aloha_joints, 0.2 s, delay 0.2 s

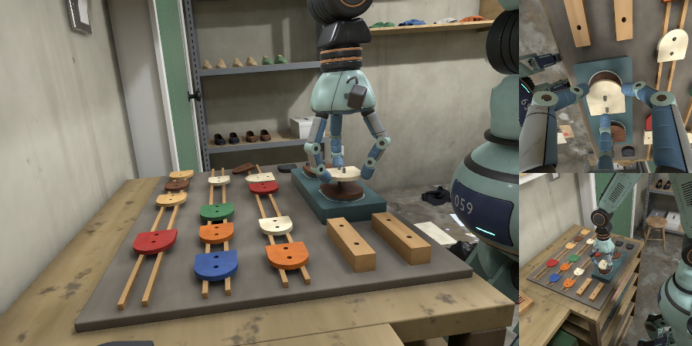R joints -7 11 129 1 33 45, 341 50 80, -1 2 -100, 78 -62 -2, 53, tips 0 -35 147, 30 17 146, -30 17 146. Torso joints 274. Base. Camera 525 537 229, -10 -96 -28, -99 12 -7
[-0.124, 0.184, 2.254, 0.012, 0.570, 0.784, 0.38, 0.000, -0.035, 0.147, 0.030, 0.017, 0.146, -0.030, 0.017, 0.146, 0.274, 0.000, 0.000, 0.000]

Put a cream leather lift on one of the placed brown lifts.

[-0.123, 0.211, 2.259, 0.011, 0.538, 0.783, 0.27, 0.000, -0.019, 0.142, 0.011, 0.004, 0.139, -0.012, 0.005, 0.139, 0.274, 0.000, 0.000, 0.000]
